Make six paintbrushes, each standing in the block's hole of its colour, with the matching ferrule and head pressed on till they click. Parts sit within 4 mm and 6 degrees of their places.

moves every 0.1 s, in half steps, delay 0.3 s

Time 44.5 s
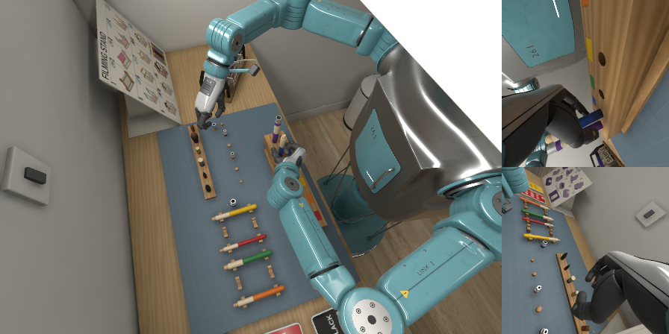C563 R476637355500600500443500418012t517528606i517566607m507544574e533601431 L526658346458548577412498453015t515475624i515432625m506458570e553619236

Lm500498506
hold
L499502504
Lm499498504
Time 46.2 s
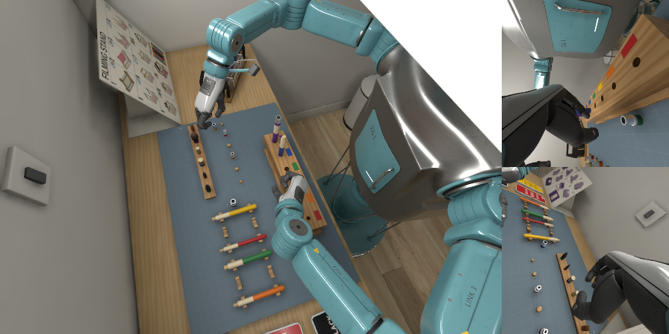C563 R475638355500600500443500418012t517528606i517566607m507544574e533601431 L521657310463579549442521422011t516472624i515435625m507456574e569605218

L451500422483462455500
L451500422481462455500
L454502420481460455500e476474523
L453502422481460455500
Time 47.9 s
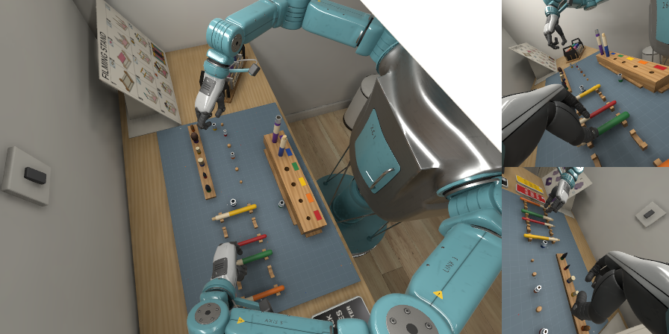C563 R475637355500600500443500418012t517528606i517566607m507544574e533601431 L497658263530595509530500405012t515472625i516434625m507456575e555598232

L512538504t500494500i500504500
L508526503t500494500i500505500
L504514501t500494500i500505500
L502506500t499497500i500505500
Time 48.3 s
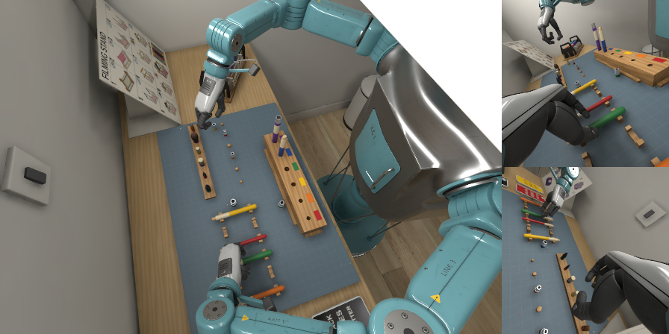C563 R475638355500600500443500418012t517528606i517566607m507544574e533601431 L499667264530595509530500405010t515471625i516435625m507456575e556601230

Lt499500499i500503500
Lt500495498i500504499m500500499
Lt501491497i501506497m500500497
L500496500i501506498
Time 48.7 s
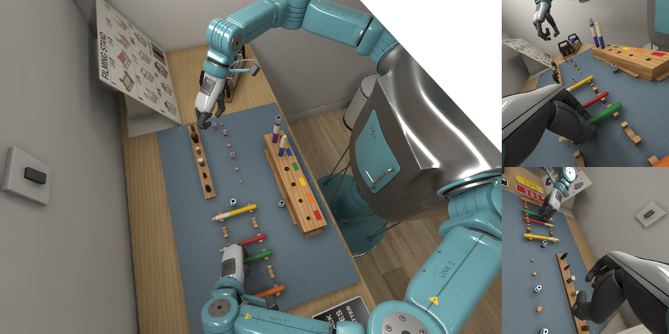C563 R476637355500600500443500418012t517528606i517566607m507544574e533601431 L500670264530595509530500405004t515467625i515439626m507456575e556602230

L500474500501502504500i501506498m500500497
L503450505505506509500m500500497
L513438520509514520500i501507498m500500497
L523438536513522530500m500500497
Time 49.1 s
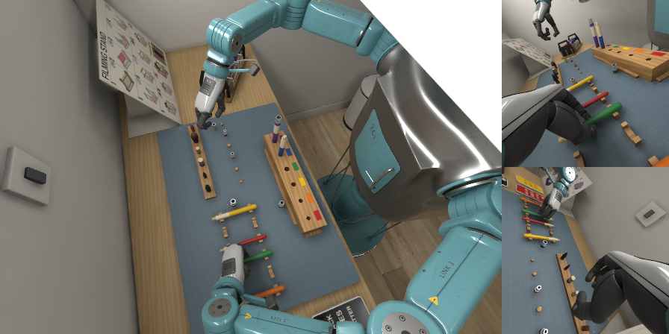C563 R475638355500600500443500418012t517528606i517566607m507544574e533601431 L500669264529595509530500405002t515465624i516440625m507456572e557601229

L531452549516526541500e549476459
L534468558518530543500m500500497
L537476562519532545500
L537478562521532546500m500500497
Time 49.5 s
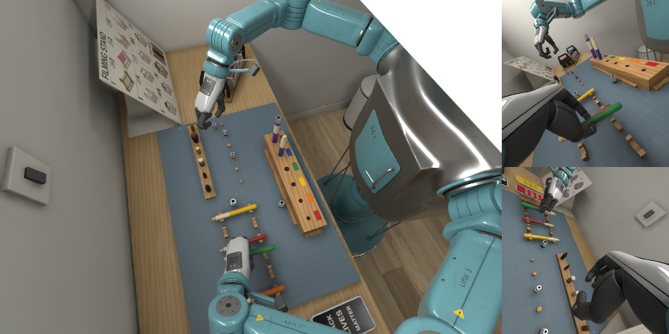C563 R475638355500600500443500418012t517528606i517566607m507544574e533601431 L503657269514598514518511402002t515465624i516440625m507456568e565595222

L537478562521530546500
L537480562520530544500
L535480562519532545500
R501500496t500499500 L535482562519532545500
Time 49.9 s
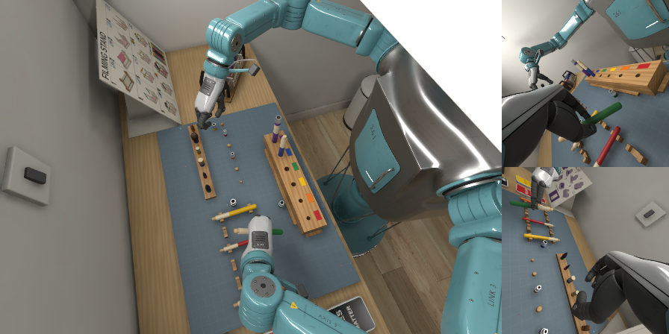C563 R475638355500600500443500418012t517528606i517566607m507544574e533601431 L509652283486595527490526404002t515465624i516440625m507456565e573597216

R506508477 L535484562519532545500
R512518451 L537486564520532544500
R520530426 L536488566520532544500
R522534410e480504446 L536492568521532546500
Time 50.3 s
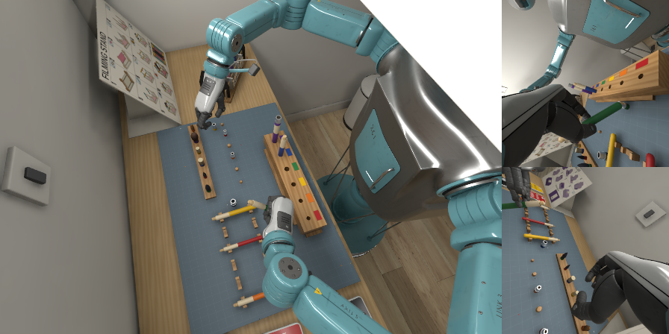C563 R476638355500600500443500418013t517527606i517566607m507544574e532601430 L516647297465582545459529413002t515465624i516440625m507456565e576602213

R525536403e480504436 L536494568521532546500
R526538401e480508430 L536496570519532545500
R528540401e483512427 L535496572519530545500
R526538401e487514425 L534500568518528543500
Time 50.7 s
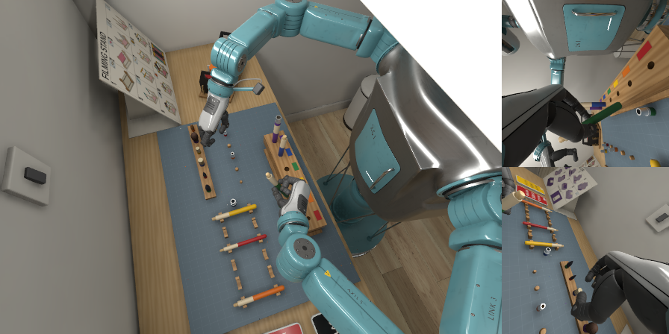C563 R479644339500600500443500418013t517527606i517566607m507544574e528602419 L523644311454561565433523430002t515465624i516440625m507456565e575609214

R525536403e492514422 L526508553513524532500
R525536407e496516422 L517516533509516522500
R519536430e499516441 L508512515
R512534459 L501506504501502504500
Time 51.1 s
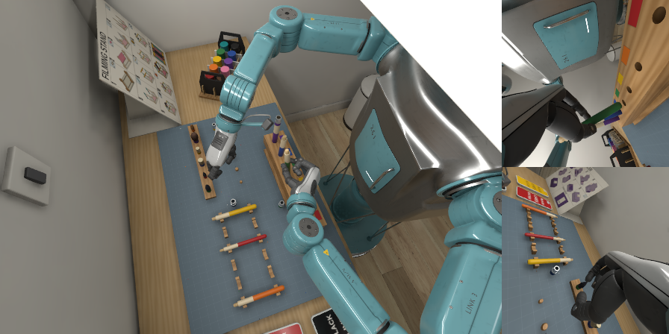C563 R485652318500600500443500418013t517527606i517566607m507544574e525605403 L530643326454537581415507448002t515465624i516440625m507456565e569616218

R505518483
hold
L500500500
hold
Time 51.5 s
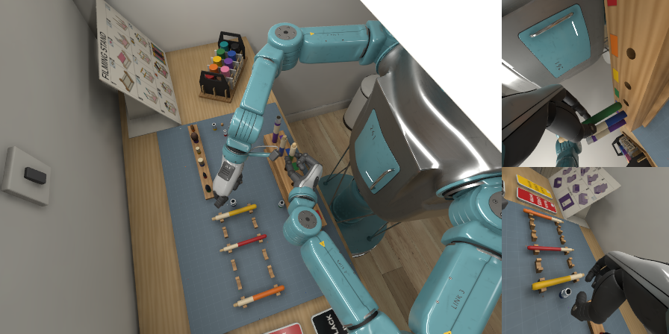C563 R488659306500600500443500418013t517527606i517566607m507544574e525608394 L532645329456531584412502453002t515465624i516440625m507456565e568619219

hold
R502518500 L500508502
R502536500 L500514502502500502500
R502550500 L500518502
R502550498t500503500i500498500 L500514500
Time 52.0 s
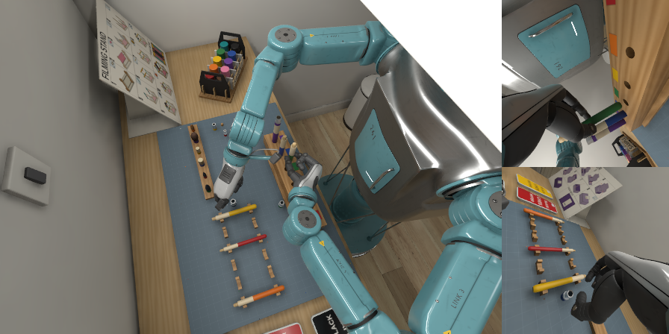C563 R488659305500600500443500418013t517527606i517566607m507544574e525608394 L532645330456531584412502453002t515465624i516440625m507456565e568619219

R502542498t500505500i500495500 L500514500
R500528500 L500514500
R500514502t500503500i500495500
R500506500t500502500i500495500
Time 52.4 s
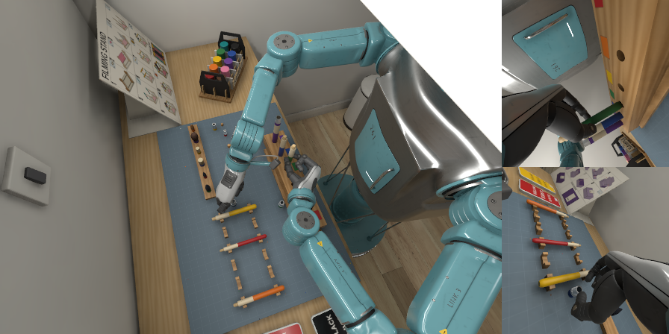C563 R489669305500600500443500418011t517528606i517565607m507544574e526614394 L532648330455530584412501453002t515465624i516440625m507456565e568621220

Rt500502500i500495500 Lt500494499i501508498
R498500500t501500500i500499500 L500500500
Rt500500499i500499499
R498500502t500502498i500498498m500500497
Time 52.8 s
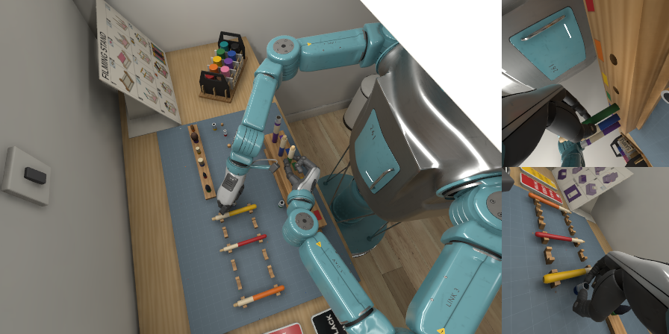C563 R489672305500600500443500418004t517532606i518560608m507544574e526615393 L532649330455530584412501453002t515465624i516440625m507456565e568622220

hold
Rt500503499i501496499m500500497
Rm500500497
Rm500500497
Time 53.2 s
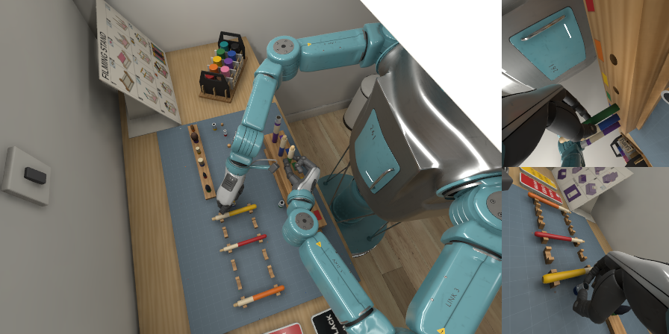C563 R488672305500600500443500418004t518533605i518559607m507544572e526615394 L532649330455530584412501453003t515466625i516440626m507456564e568622220

Rm500500497
Rm500500497
hold
Rm500501497
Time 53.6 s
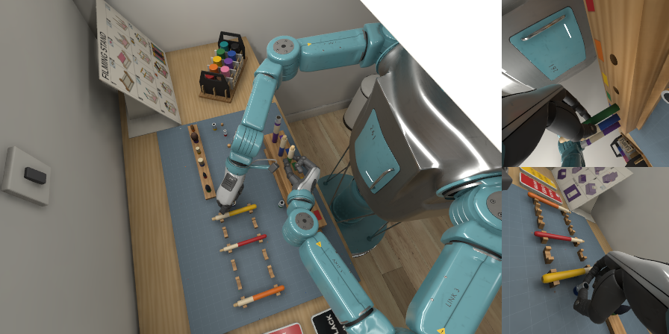C563 R488672305500600500443500418003t518533606i519559608m507544568e526615394 L532649330455530584412501453003t515466625i516440626m507456564e568622220

hold
R500486500 L500508500
R502460502 L500524500
R516436517e496458526 L500532500
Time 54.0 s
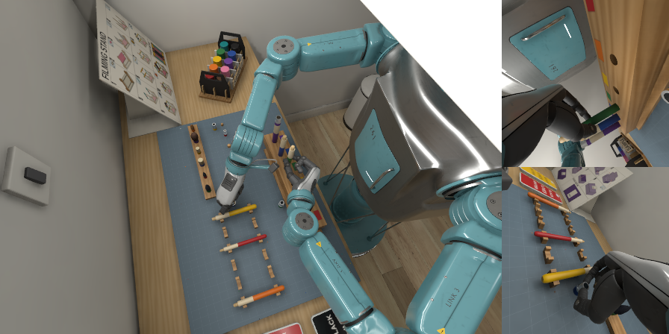C563 R488672305500600500443500418003t518534606i519559608m507545564e526615394 L532649330455530584412501453003t515466625i516440626m507456564e568622220

R538426540500502500500e498450554 L500528500
R556430559500506500500e501452573 L500518500t501496499i501504499
R565434567500508498500e506458578 Lt501500500i500501500
R568438569500506498500e512460579 Lt500501500i500499500
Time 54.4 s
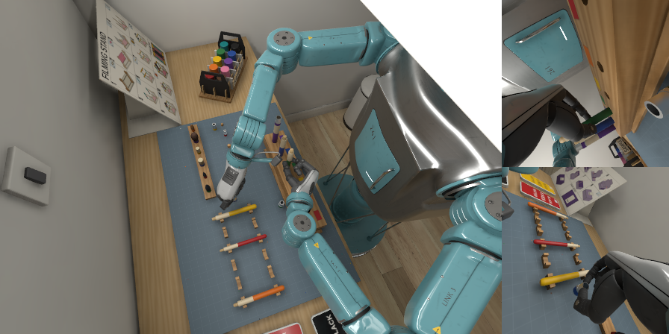C563 R492661309500600500442500418003t518534606i519559608m507545564e525608399 L532655330455530584412502453003t515466625i516440626m507456564e569624221

R568438571500506498500e517460575 L500500498t500502500i500498500
R570440574500506498500 L508498487t500502500i500498500
R568440571502508498500 L519492467497496495500t500503500i499497500
R568440569502508498500 L513488453494490485500t500505500i499496500m500500502
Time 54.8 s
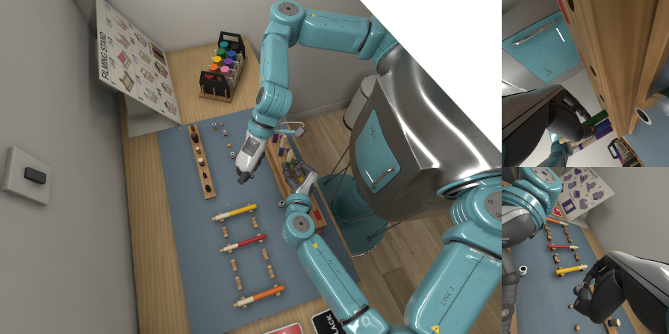C563 R506647323499600499438499421003t518534606i519559608m507545564e528599416 L532656330455530584412501453005t515467625i516439626m507456564e569625221

R568440569500506498500 L494488450488480472500e526458474
R559454562500504498500 L470492457484474461500t500502500m500501507
R542480545500504498500 L455496467482470457500
R525498524 L447500474483470455500m499499504
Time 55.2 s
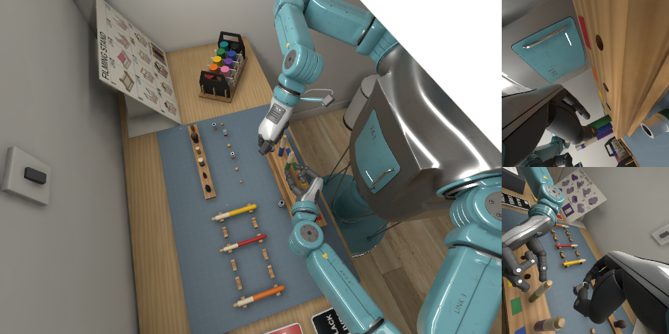C563 R520635338499600500434499424003t518534606i519559608m507545564e533593430 L533654321453539579416508446012t515472625i515435626m507456566e575620215

R509502509 L445500477481470455500m499500502
L445500477481468455500m500500502
R500500500 L445500477481468455500m500500502
L445500477483468455500m500500502
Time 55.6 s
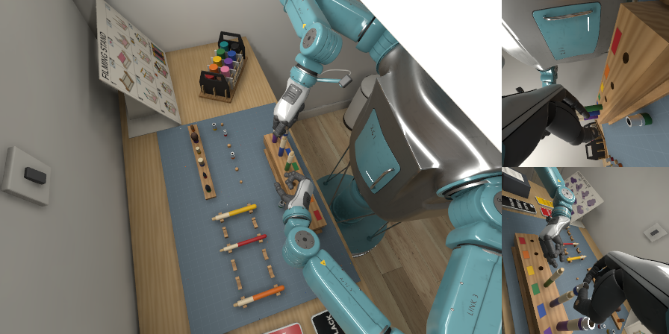C563 R526632344500600499433500426003t518534606i519559608m507545564e537591436 L523655314454563562435524428012t515472625i515434626m506456572e572611216

L445500477483468455500
L445502477481470455500
Ri500495497 L445502477481470455500
L445502477481468455500
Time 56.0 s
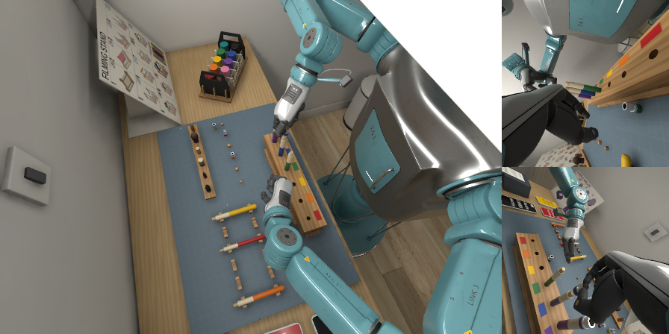C563 R526632344500600500433500426003t518534606i519559608m507545564e537591436 L512655309466583543463530412012t515472625i515434626m506457574e566602220

L445502477481468455500
L445502477481468455500
L443504477481470455500
L443506477482470457500
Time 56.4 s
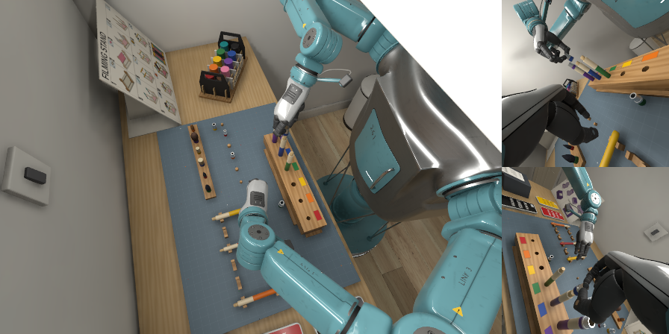C563 R526632344500600500433500426003t518534606i518559608m507545564e537591436 L501656303489596526493525403012t515472625i515434626m506457574e557595230

L445506477482470457500
L450504480483472463500
L462504484486478472500
L476502488491486482500
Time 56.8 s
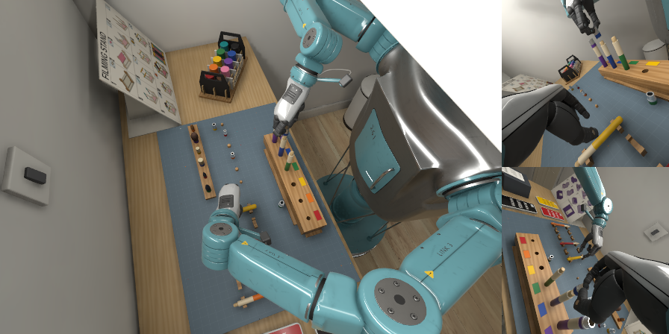C563 R526632344500600500433500426003t518533606i518559608m507545564e537591436 L491657298516598514520510402012t515472625i515434626m506457574e548594244

hold
hold
hold
hold
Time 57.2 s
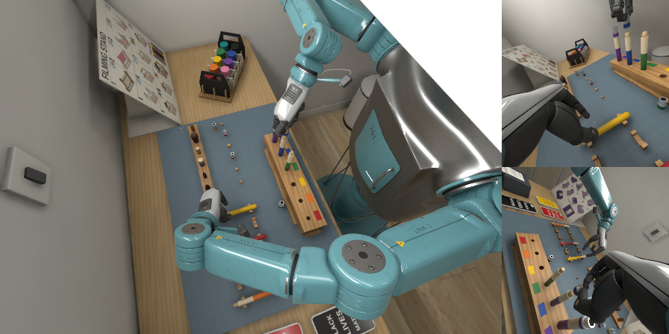C563 R526632344500600500433500426003t518533606i518559608m507545564e537591436 L486658296530595509531500405012t515472625i515434626m506457574e543597253

hold
R500510500 L506516503
R500520500 L512534504
R500522500 L516546504
R500518500 L514548504500502500500t501495500i501505500
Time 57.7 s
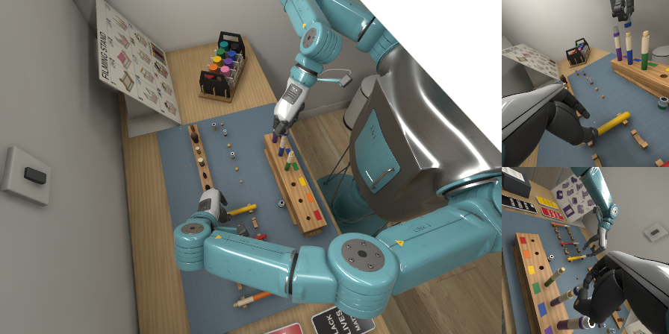C563 R526633344500600500433500426003t518534606i518559608m507545564e537592436 L486659296529595509531500405012t515472625i515434626m506457574e543597252

R500514500 L512540504t501493500i501507500
R500512500e500500498 L510528504i501507500
R502510500 L506514503t500494500i501507500
R502508500 Lt500498500i501507500
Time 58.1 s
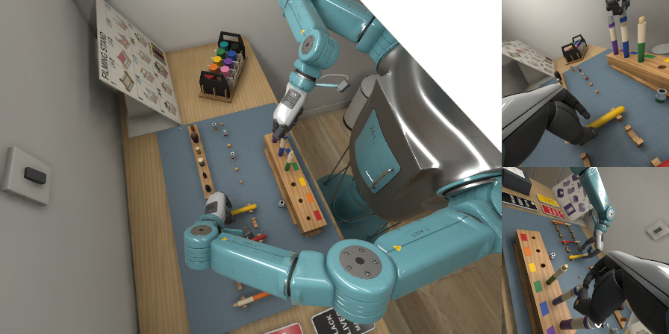C563 R526637344500600500433500426003t518534606i518559608m507545564e536594436 L489668297529595509530500405006t515469625i516438626m506457574e544601251

L500502500t500496498i500504498
Lt501492497i501508497m500500498
Lt501491497i501507497m500500497
Lt500492498m500500497
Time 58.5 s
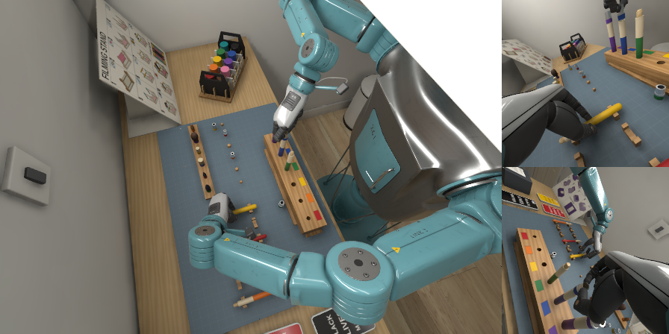C563 R526638344500600499433500426003t518533606i518559608m507545564e536594436 L490669297529595509530500405002t515467625i516442627m506457574e544601250

Lm500500497
hold
Lm500500497
hold
Lm500500497
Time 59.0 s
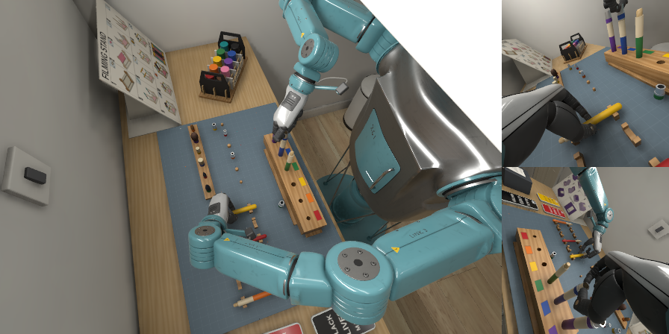C563 R526638344500600499433500426003t518533606i518559608m507545564e536594436 L490670297529595509530500405002t515466625i516442626m506457569e544601250

hold
Lm500500497
hold
Rt500501500
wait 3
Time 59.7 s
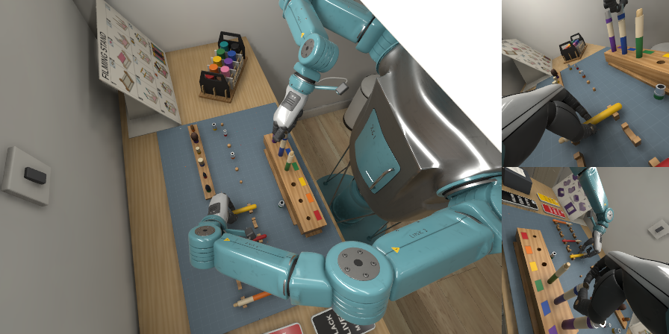C563 R526638344500600499433500426003t518533606i518559608m507545564e536594436 L490670297529595509530500405002t515466625i516442626m506456565e544601250

R500512502 L500472500501502504500
R502522502 L504446501505506509500
R504526503 L512436504507512517500
R503532505 L523446508510516524500
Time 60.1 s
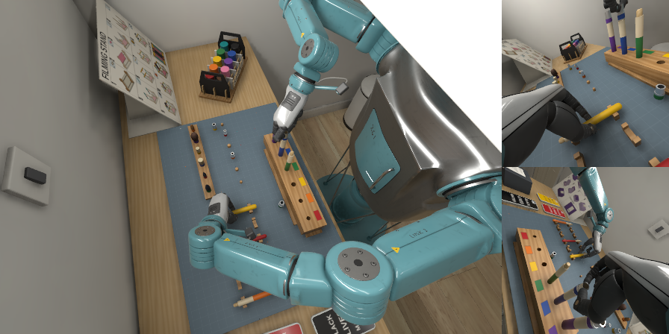C563 R526639344500600499433500426003t518533606i518558607m507545564e536594436 L490668297528595509530500404002t515466625i516442626m506456565e544600250

R501538504t500502500i501496500 L529462511512520528500
R501542506 L533476511513522530500
L532484513513522530500
R503538507 L533486511513522530500
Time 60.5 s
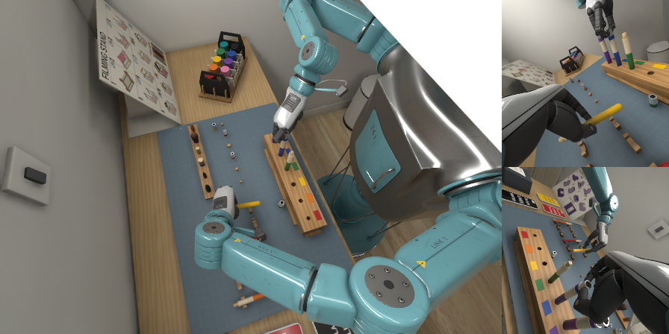C563 R526640344499600498433498426003t518534604i518560606m507545564e536596437 L494657299514598513518511402002t515466625i516442626m506456565e550593241

R501526504 L533486511513522530500
R502512502t500500501i500496501 L533486511513522530500
R500502500i500498500 L533486511513520530500
R500492500t500500499i500501499 L535484511513520530500
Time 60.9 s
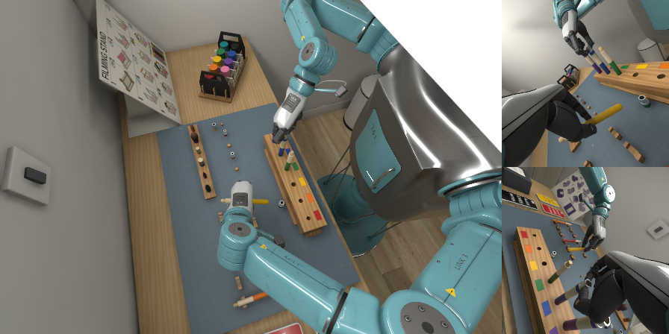C563 R526640344499600498433498426003t518534604i519560605m507545564e537596437 L500653301494597522499522402002t515466625i516442626m506456565e557593231

R500488500t500499500i500502500 L535484511513522530500
R500488498t500498500i500502500 L535486511513522530500
R500486498t500497500i500502500 L535488511513522530500
R500482500t500497500i500503500 L535488511513522530500
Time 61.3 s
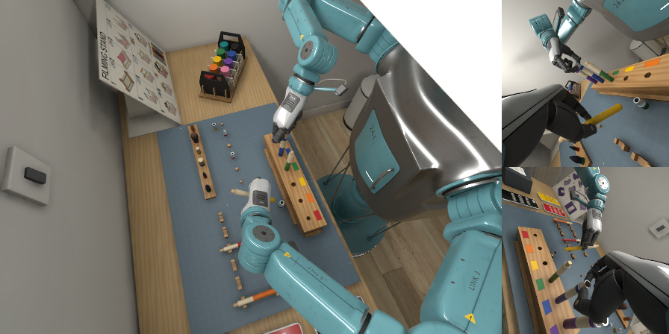C563 R526639344500600500433500426004t518534604i519561605m507545564e536595436 L507650304477591533479529407002t515466625i516442626m506456565e563596223

R500476500t499496501i499503501m500499504e504480499 L535488511513522530500
R496474501t499498501i499501501m500499507 L533488511513522530500
R472484510500498500500i499500501m500499507 L535490509513522530500
R442496521500496500500t500500501i500500501m500500505 L535494511512522530500
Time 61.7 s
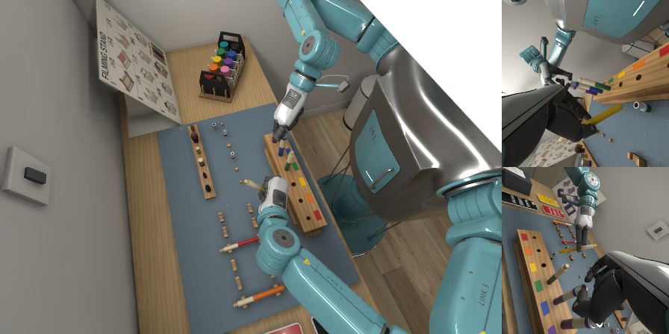C563 R526635344500600500433500426010t518530605i519564606m507545565e537592436 L513647307464581546458530414002t515466625i516442626m506456565e569601218

R416504531500492500500i500501501m500500503 L534496513512522530500
R401506539500488500500 L536496514513522530500
R394512544500488500500m499500501 L537496512513522530500
R394520546500488502500e504522511 L537498512513522530500
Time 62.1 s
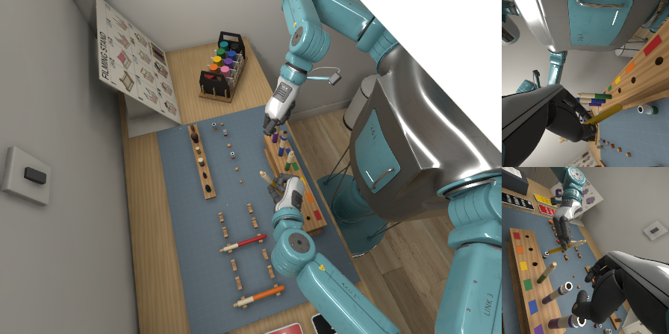C563 R516633348500600500436500424010t517529606i518565607m507544573e538594439 L520644310455567559439525425002t515466625i516442626m506456565e573606215

R397532551500488502500m500500501e501522506 L536500514513522530500
R403540554502486502500 L536500514513522530500
R411550555502486502500 L536498514513522530500t502493498m500499499
R416556556500488502500 L534500513513520530500
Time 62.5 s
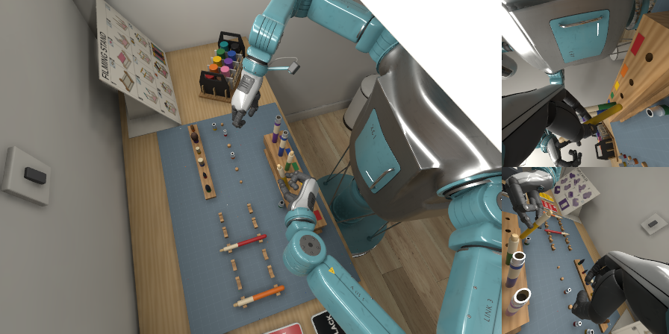C563 R494637358501600499443500418011t517529606i518566608m506544574e539599442 L528643313452550572423516438002t515466625i516442626m506456565e577611213

R424564559500488500500 L527508510510516524500
R431568556500488500500 L517516507506510515500
R449562543502492502500 L510514504503506507500
R470550526502496502500
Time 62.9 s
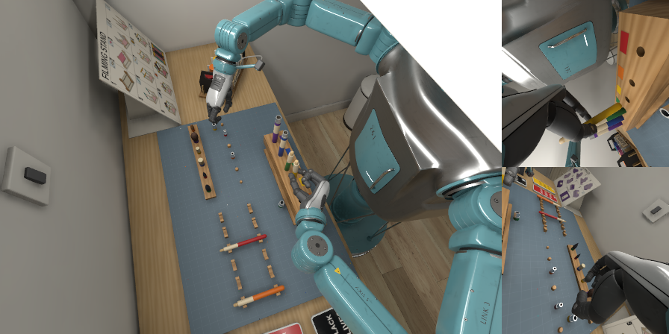C563 R477649370501600500450500413011t517529606i518566608m506544574e538607441 L535643316455533583413504450002t516466625i516442626m507455564e580616212

R486528512 L500500500
hold
hold
hold
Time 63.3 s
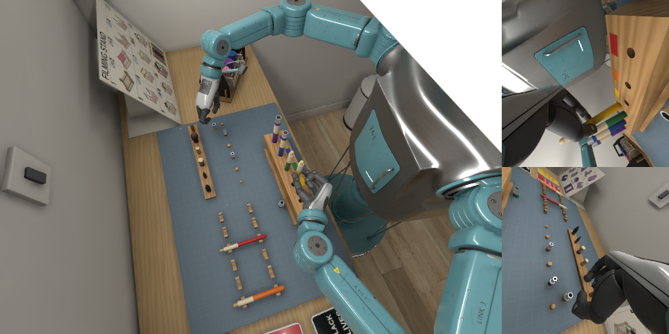C563 R469659376500600500454500411011t517529606i518566608m506544574e537612438 L536644317456531584412502453002t516466625i516442626m507455564e580617212

hold
R502518500 L500508502501500504500
R504536501500498500500 L502516502501502508500
R504548501e502514500 L502518502
